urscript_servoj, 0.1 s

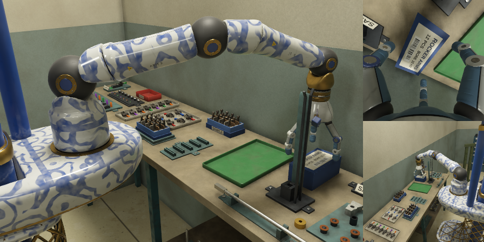R joints 35 70 23 44 -23 69 -112, 631 -285 91, 0 0 -100, -7 100 0, 125, tips 0 -71 147, 61 35 147, -60 35 147. Torso joints 523. Base. Camera -173 -809 539, 52 77 -37, 82 -57 -4
servoj([0.6075, 1.2230, 0.4005, 0.7700, -0.4022, 1.2095, -1.9584])
rq_move(31)
set_thumb([0.000, -0.071, 0.147])
set_index([0.061, 0.035, 0.147])
set_middle([-0.060, 0.035, 0.147])
set_torso([0.523])
set_base([0.000, 0.000, 0.0000])

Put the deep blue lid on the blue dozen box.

servoj([0.6021, 1.2388, 0.3968, 0.7603, -0.4022, 1.2028, -1.9490])
set_middle([-0.061, 0.035, 0.147])
set_base([0.000, 0.000, 0.0002])
